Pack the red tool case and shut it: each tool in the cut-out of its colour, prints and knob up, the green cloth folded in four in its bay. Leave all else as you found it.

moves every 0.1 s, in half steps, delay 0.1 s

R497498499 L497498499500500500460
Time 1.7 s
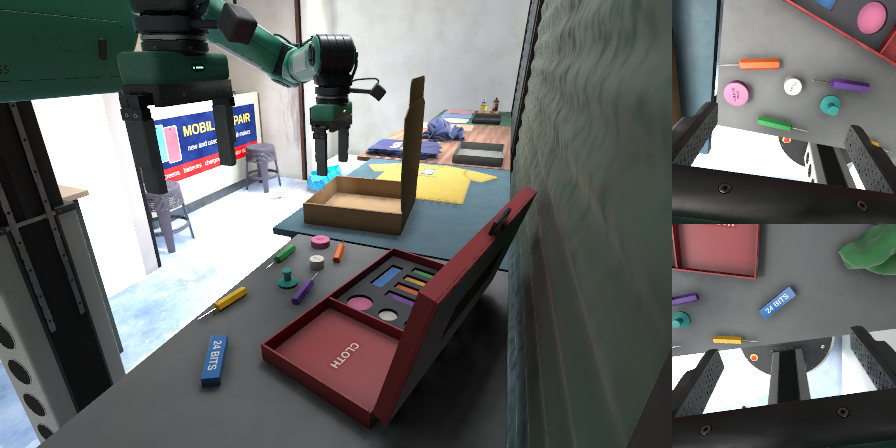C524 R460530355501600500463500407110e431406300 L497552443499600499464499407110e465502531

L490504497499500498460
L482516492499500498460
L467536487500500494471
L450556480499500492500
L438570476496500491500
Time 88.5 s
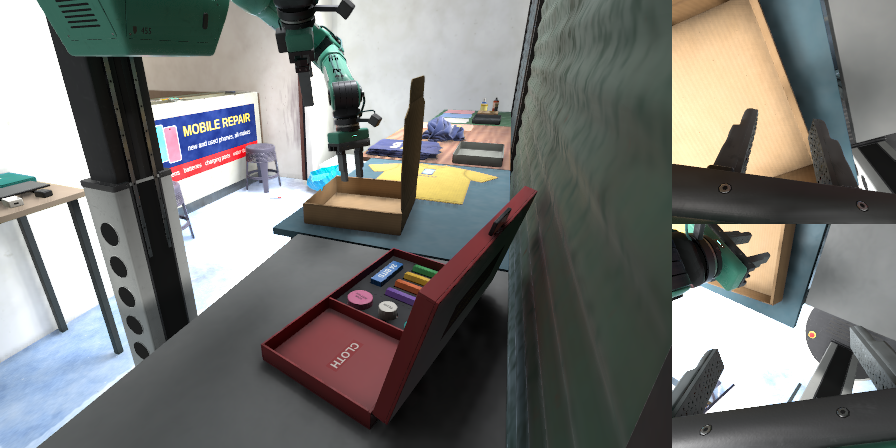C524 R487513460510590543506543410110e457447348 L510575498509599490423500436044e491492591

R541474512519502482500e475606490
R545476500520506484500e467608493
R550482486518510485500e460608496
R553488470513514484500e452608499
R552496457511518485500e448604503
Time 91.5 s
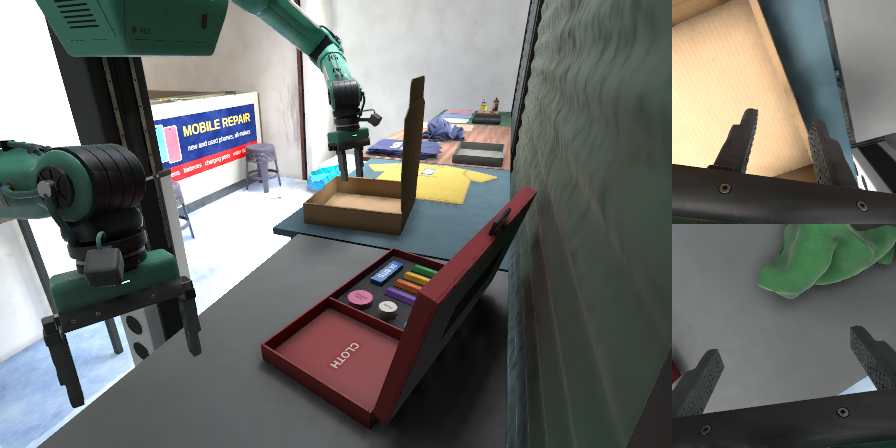C524 R442582328506598482422494438110e349530365 L510575498509599490423500436044e491492591

R439506469494506513500e476494505
R450504476495504510500e484494504
R462504484496504508500e486496503
R475502490498504505500e492498501
R485500495
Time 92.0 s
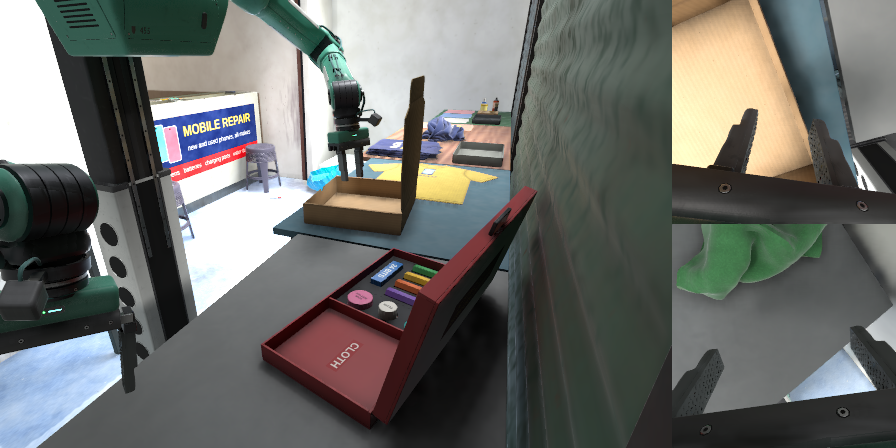C524 R426584320495597478420483443110e342528366 L510575498509599490423500436044e491492591

R493498498498500501500
R498498501
hold
hold
hold
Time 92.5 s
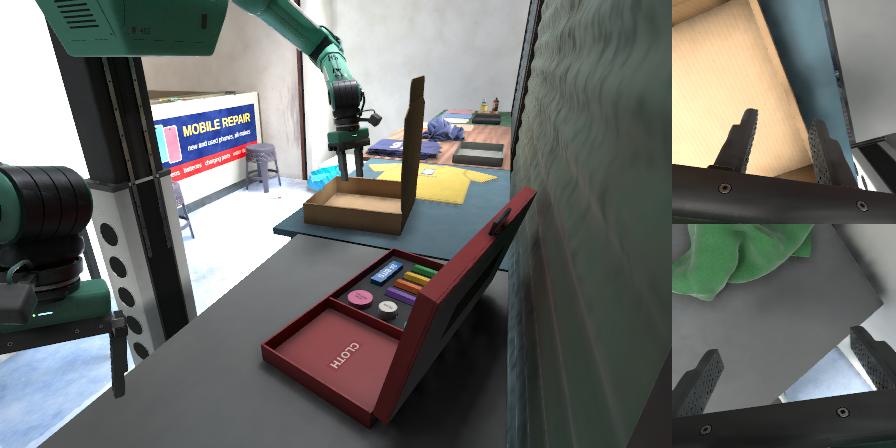C524 R424584320493597477420481444110e341528366 L510575498509599490423500436044e491492591

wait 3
R498508490503490501460
R497520474506478504460
R496538450509464507460
R497554430512450510460
R497560424511448511468
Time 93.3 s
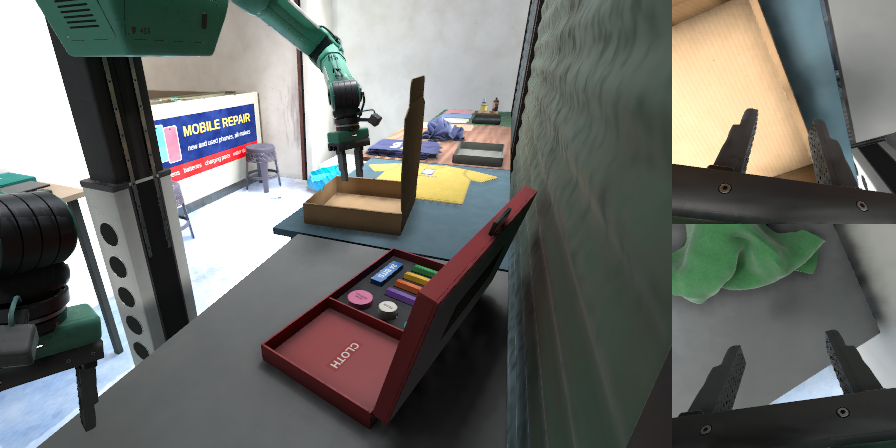C524 R424590312494598481434481427070e342525361 L510575498509599490423500436044e491492591

R497558429510454509500
R498554443508468505500
R499550458504484500500
R500540472504496499500
R502530482
